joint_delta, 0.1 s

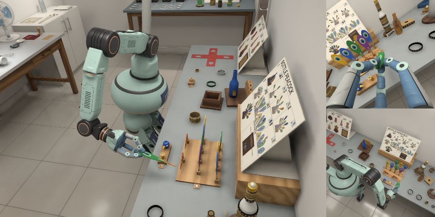R joints 101 62 98 88 82 -8, 99 -547 914, 94 -21 -26, -33 -45 -83, 0, tips 0 -8 146, 6 5 145, -5 5 146. Torso joints 286. Base. Camera 400 -1211 1650, -23 77 -59, 97 23 -8

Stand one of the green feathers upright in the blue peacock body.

R490432568483460419520t500522487i477484481m523485481
